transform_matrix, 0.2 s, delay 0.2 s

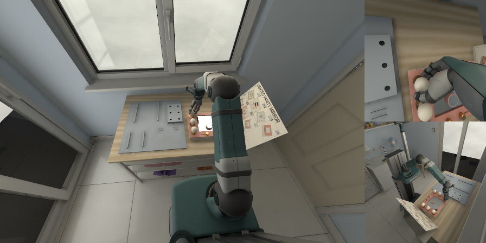R 627 37 846, -39 46 -80, 51 -61 -61, 43, tips 15 18 125, 24 76 126, 7 76 126. Base. Head -5 52. Camera 15 166 1528, 61 -6 -79, -9 -100 0
matrix: 0.768 0.506 -0.392 0.627 0.640 -0.613 0.462 0.037 -0.007 -0.606 -0.795 0.846; gripper: 0.043; thumb: 0.015 0.018 0.125; index: 0.024 0.076 0.126; middle: 0.007 0.076 0.126
base: 0.000 0.000 0.000
head: -0.090 0.906

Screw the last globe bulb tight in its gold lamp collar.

matrix: -0.036 0.797 -0.604 0.628 0.999 0.027 -0.023 0.039 -0.001 -0.604 -0.797 0.845; thumb: 0.015 0.017 0.125; middle: 0.007 0.076 0.125
